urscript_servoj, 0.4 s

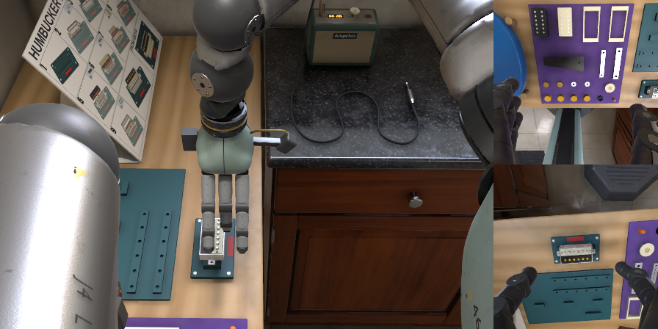R joints 124 69 -123 131 -81 8 54, 390 -333 150, 0 1 -100, -9 100 1, 95, tips 0 -57 145, 23 102 129, 0 55 146, -23 102 129. L joints 130 4 -116 97 -62 37 -86, 485 -28 256, 0 0 -100, 0 -100 0, 126, tips 0 76 145, 23 -74 147, 0 -74 147, -23 -74 147. Torso joints 718. Base. Camera 311 150 769, 7 -66 -75, -100 -10 0
servoj([2.1661, 1.1983, -2.1488, 2.2907, -1.4124, 0.1471, 0.9497]) # right
rq_move(64) # right
set_thumb([0.000, -0.057, 0.145]) # right
set_index([0.023, 0.102, 0.129]) # right
set_middle([0.000, 0.055, 0.146]) # right
set_ring([-0.023, 0.102, 0.129]) # right
servoj([2.2693, 0.0646, -2.0267, 1.6995, -1.0778, 0.6399, -1.5074]) # left
rq_move(0) # left
set_thumb([0.000, 0.076, 0.145]) # left
set_index([0.023, -0.074, 0.147]) # left
set_middle([0.000, -0.074, 0.147]) # left
set_ring([-0.023, -0.074, 0.147]) # left
set_torso([0.718])
set_base([0.000, 0.000, 0.0000])

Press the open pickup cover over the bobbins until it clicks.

halt
